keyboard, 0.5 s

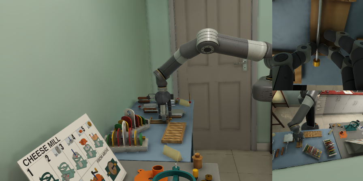R 136 519 1591, 1 100 4, 20 -4 98, 0, tips 0 -13 176, 30 21 179, 0 10 177, -30 72 178. Base. Camera 1395, -2 20 98, 100 8 0

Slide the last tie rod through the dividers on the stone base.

> d3 r70 s53 i1 q1
